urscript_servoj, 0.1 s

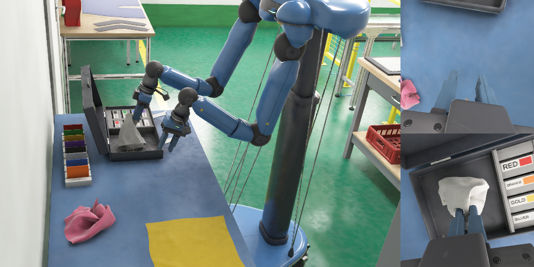R joints -17 19 100 -5 -101 20, 581 -85 140, 32 1 -95, -8 -100 -3, 9. L joints -10 3 120 -4 -104 -81, 494 154 130, 34 0 -94, -94 0 -34, 32. Torso joints 695. Base. Camera 792 1691 1102, -23 -83 -50, -97 23 8
servoj([-0.2930, 0.3339, 1.7491, -0.0883, -1.7690, 0.3460]) # right
rq_move(230) # right
servoj([-0.1831, 0.0579, 2.0868, -0.0667, -1.8064, -1.4170]) # left
rq_move(168) # left
set_torso([0.695])
set_base([0.000, 0.000, 0.0000])

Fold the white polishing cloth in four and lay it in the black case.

servoj([-0.3092, 0.3361, 1.8257, -0.1185, -1.7650, 0.3468]) # right
rq_move(235) # right
set_base([0.000, 0.000, -0.0001])
